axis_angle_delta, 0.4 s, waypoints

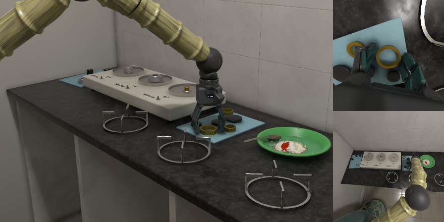R 701 -719 27, 0 0 -100, -75 66 0, 72. Base. Camera -443 -1576 597, 69 64 -34, 67 -74 -2

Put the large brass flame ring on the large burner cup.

position: 0.0 0.0 0.0; gripper: 5.0
base: 0.0 0.0 0.0
